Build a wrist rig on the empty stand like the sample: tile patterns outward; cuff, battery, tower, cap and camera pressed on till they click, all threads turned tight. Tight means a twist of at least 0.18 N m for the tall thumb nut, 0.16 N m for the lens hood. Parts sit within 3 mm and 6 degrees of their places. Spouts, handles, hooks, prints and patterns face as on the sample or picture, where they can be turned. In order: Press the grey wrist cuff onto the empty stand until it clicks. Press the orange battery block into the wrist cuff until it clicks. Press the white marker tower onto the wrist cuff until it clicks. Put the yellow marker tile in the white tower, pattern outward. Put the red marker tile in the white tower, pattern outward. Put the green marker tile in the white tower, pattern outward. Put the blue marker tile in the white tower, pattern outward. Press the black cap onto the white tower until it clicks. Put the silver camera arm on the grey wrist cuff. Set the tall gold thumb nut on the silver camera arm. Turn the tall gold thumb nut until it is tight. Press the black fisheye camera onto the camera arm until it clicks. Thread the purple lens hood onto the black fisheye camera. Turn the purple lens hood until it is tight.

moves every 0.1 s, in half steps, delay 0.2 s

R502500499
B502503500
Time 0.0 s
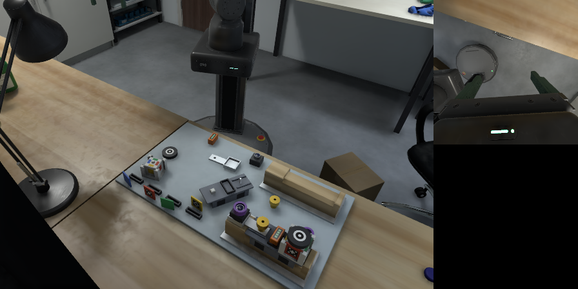C542 R402600556500600500403500522110e482495562

B507510500
R504498499 B513521500
B520532500
B525540500
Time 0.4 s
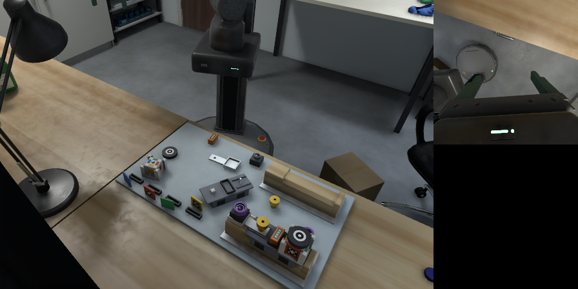C542 R405600553500600500403500522110e486495559

B530547500
B533551500
B534554499
B534554499
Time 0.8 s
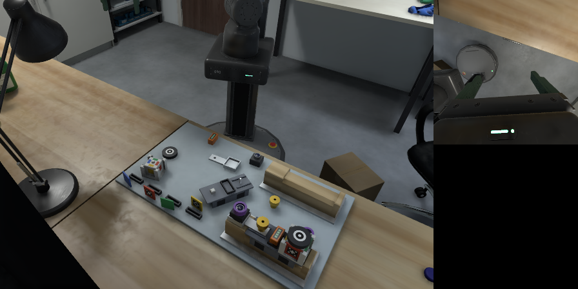C542 R422600536500600500403500522110e502495542

B533552500
B531548500
B527543500
B522536500
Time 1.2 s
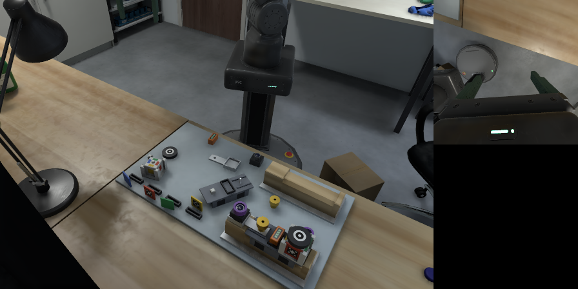C542 R440600517500600500403500522110e520495523

B517526500
B510516500
hold
hold
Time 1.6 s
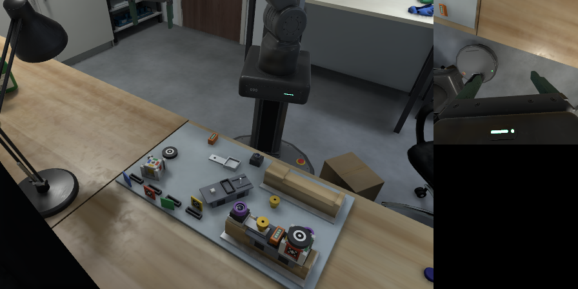C542 R451600506500600500403500522110e531495513

hold
hold
hold
R510504486500504500462
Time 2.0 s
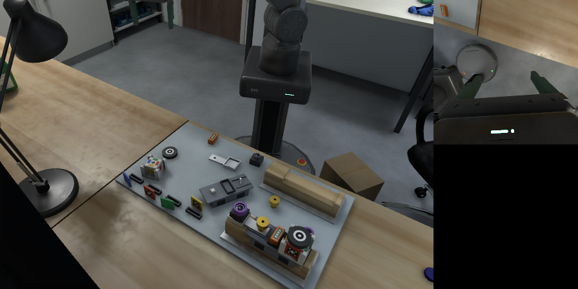C542 R450600507500600500403500522110e531495513

R518512468500508500500
R531522440501512502500
R540530417501516502500
R547536406500520500500
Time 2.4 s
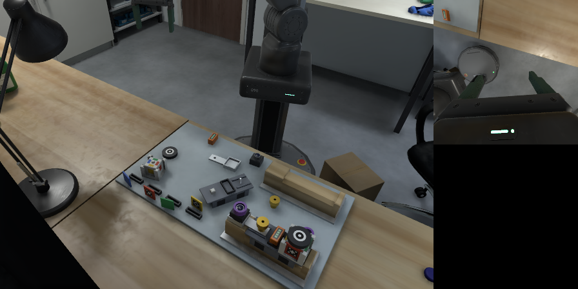C542 R453602502500600500404500526091e531495512

R549538401499522498500
R551538399498522501500
R551538399498522501500
R551538401498522501500
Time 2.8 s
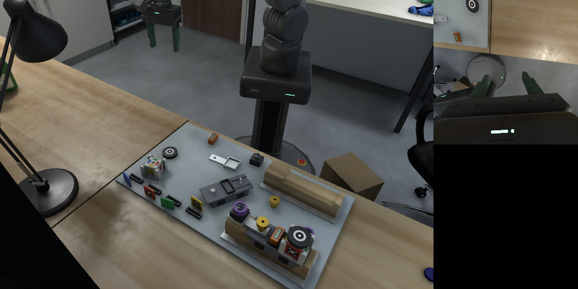C542 R464611479500600501409499542072e533496504

R549538401500522500500
R549538401499522498500
R549538399497522499500
R550538399498522501500
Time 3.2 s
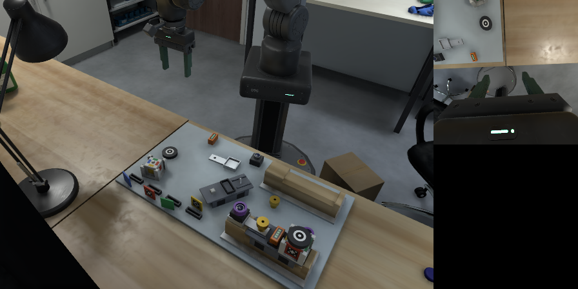C542 R474619457500600501418499557072e533499493

R550538399498522501500
R549538399498522501500
R549538399498522501500
R549540401497522499500
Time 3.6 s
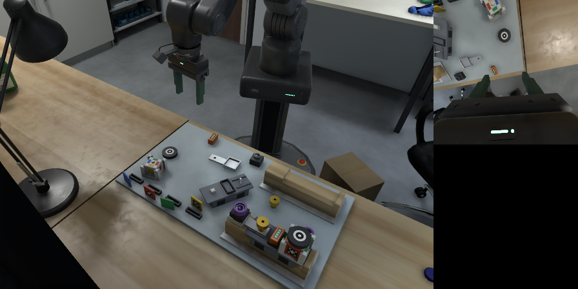C542 R485628435499600501428499570072e534504479

R549538401497522499500
R549538401500522500500
R549538401500522500500
R549538401497522499500
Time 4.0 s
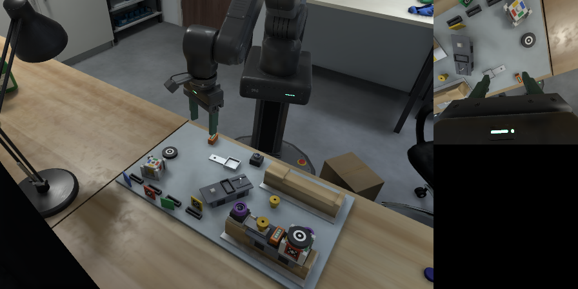C542 R496637414500600501441499581072e536511464

R548538404497522499500
R543538412498520501500
R537536425498516501500
R525528451498510501500
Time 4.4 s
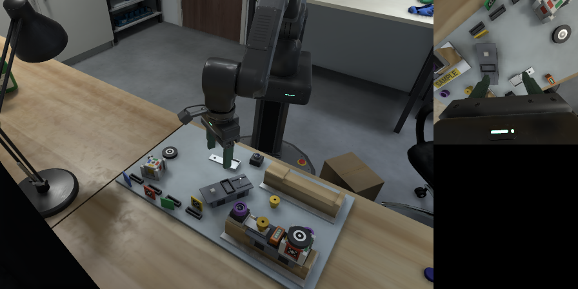C542 R506645393500600501455499589072e540522449

R513520476500506500500
hold
R500502500
hold
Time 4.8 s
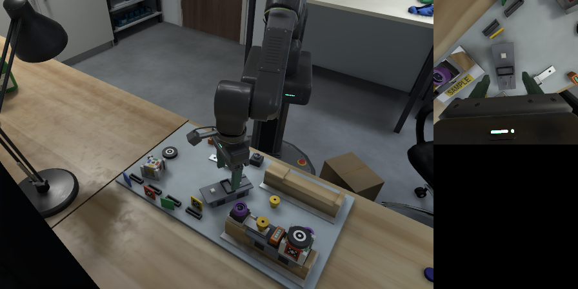C542 R509650386500600501460499592072e541527444

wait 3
R501498504
R501496504
hold
hold
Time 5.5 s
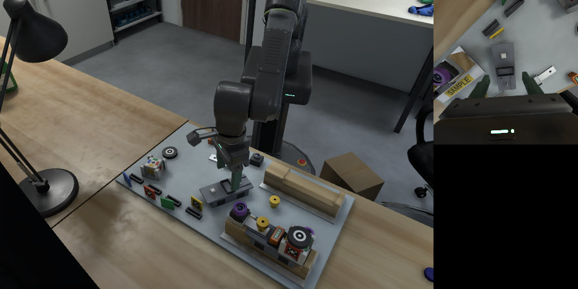C542 R509650386500600501460499592072e541527444

hold
R499508503
R498520501
R499534498498502501500
R499542498
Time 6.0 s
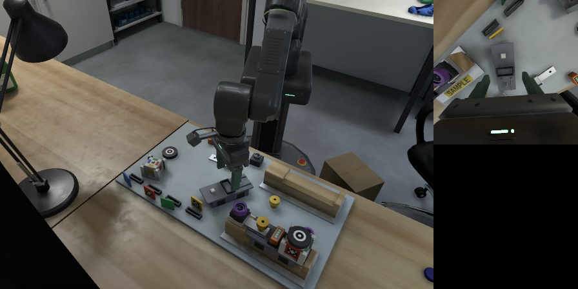C542 R509652386500600501460499592072e541528443

R500546500500502500500
R500540500
R501530502
R501518502
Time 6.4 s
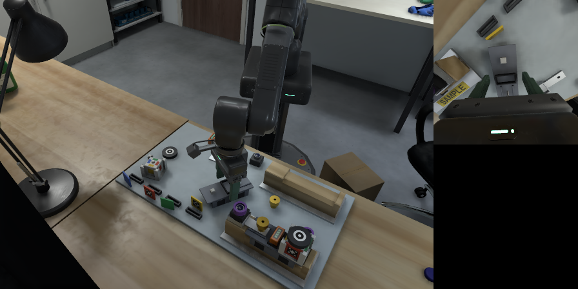C542 R509661385500600501461499592072e540532440

R501508502
hold
hold
R501498502500500500460
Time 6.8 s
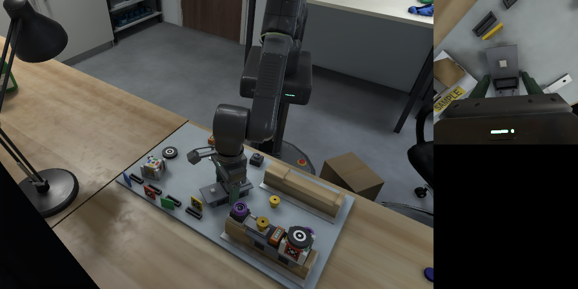C542 R509664385500600500461499592072e540535437

R501498502500500500460
R501498502500500500460
R501498502500500500460
R501498502500500500490
R501498502500500500490
R501498502500500500490
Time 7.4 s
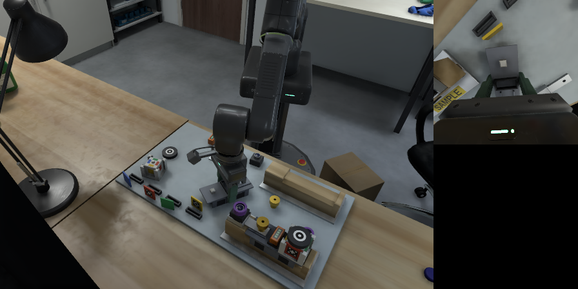C542 R509664385500600501461499592054e539535438

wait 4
R500488500
R500474500
R503452501498498501500
R507436502500492500500
R525430499500472500500
R546436498500450500500
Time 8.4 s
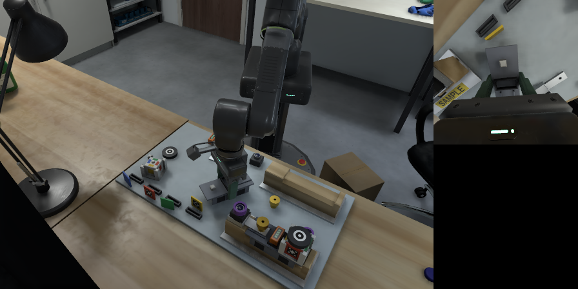C542 R509659385499600500461500592054e540532440

R568452499500424500500
R582470496502406499500
R590486495502400499500
R590494495500398500500
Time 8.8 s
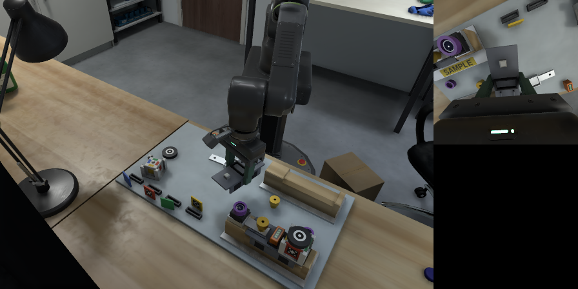C542 R520645385499600500424500565054e549523446

R590498495499398498500
R590500495499398498500
R590498495500398500500
R588498496500400500500
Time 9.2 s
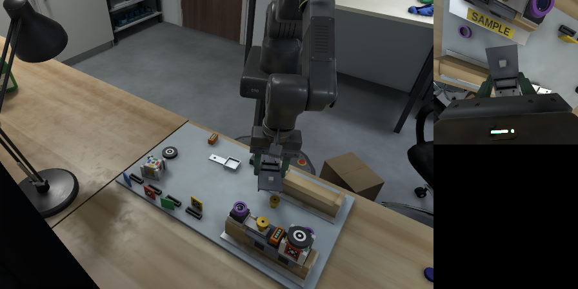C542 R540645383500600500400500495054e560521447

R580502497502408499500
R567506497500420500500
R544508499499446498500
R522510501499472498500
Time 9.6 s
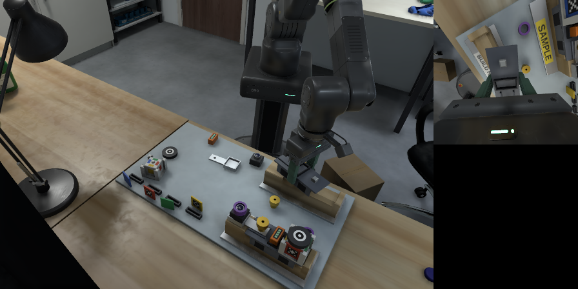C542 R558645382499600501428500431054e569522447

R506506500
R503500501500498500500
hold
hold
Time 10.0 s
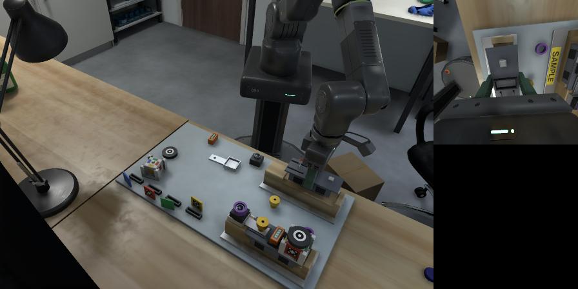C542 R562647382500600500443500418054e571522446

R499504503500502500500
R501510502
R501516502500502500500
R501518502
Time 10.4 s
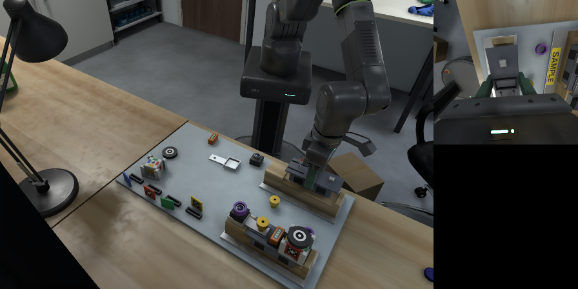C542 R562648382500600500442500418054e571523446

R499522503500502500500
R499526503
R498528501
R499526503
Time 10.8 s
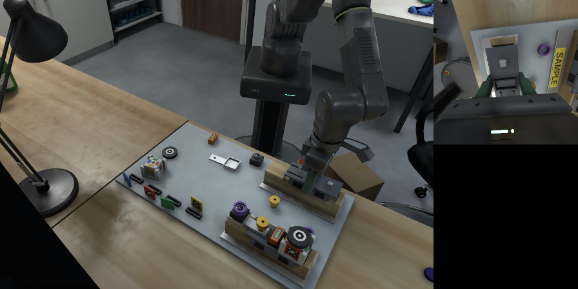C542 R563653382500600501441500419054e572526443

R501524502
R501522502
R501526504
R501530504
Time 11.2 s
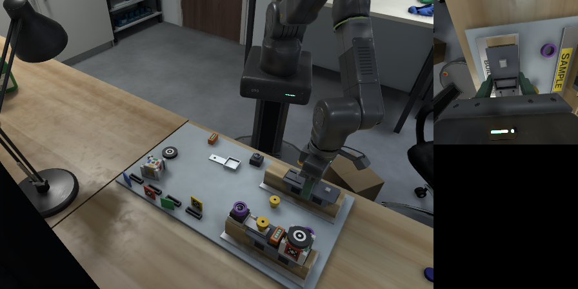C542 R562657381499600501441500419054e572528441

hold
hold
R501522504
R501514504
R501504504
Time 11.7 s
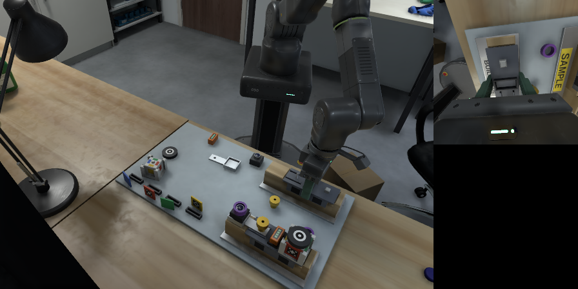C542 R562657381499600500441500419054e572528441

R501496504
hold
R501494504
hold
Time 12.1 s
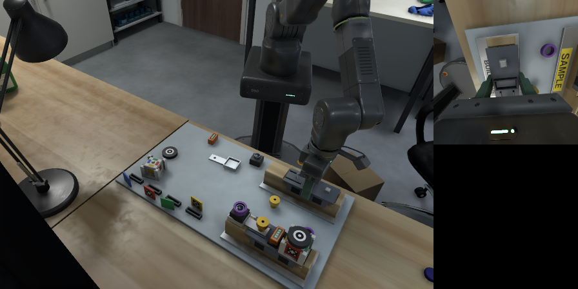C542 R562657381499600500441500419054e572528441

hold
R501496504499500498511
hold
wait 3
R498498501
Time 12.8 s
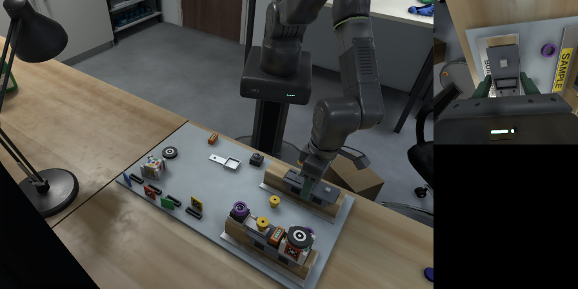C542 R563656382500600500442500419065e572527442

R498492501
R500482500
R497466503
R493448509
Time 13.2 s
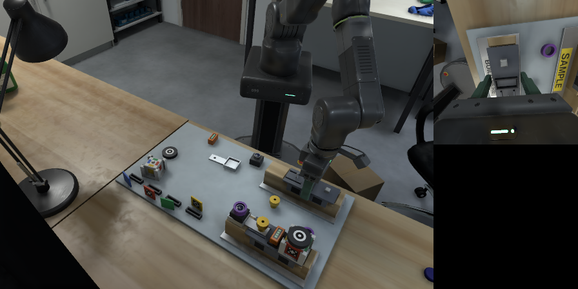C542 R563655382500600500441500419065e572526442

R477444523500498500490
R455456546500496500500
R434476564500496500500
R421496575500494500500
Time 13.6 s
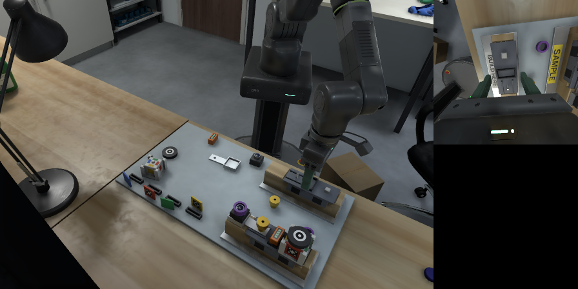C542 R561646384500600500442500419065e570521447

R414508580500494500500
R413512583501494502500
R414514585501494502500
R414516585500494500500
